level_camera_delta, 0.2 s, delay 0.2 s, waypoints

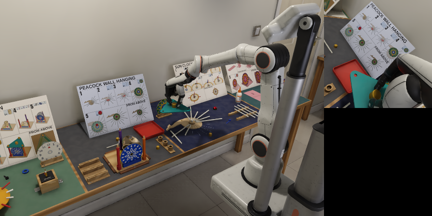R 85 729 1385, 1 100 2, -83 -1 56, 10, tips 21 44 176, 22 86 178, 9 64 89, -14 60 79, -31 59 72. Base. Camera 923, 1 48 88, 100 -2 0

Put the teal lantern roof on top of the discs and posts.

R432476426498488501490t502516496i502483495m500500500r500500499l501500500 B500500500
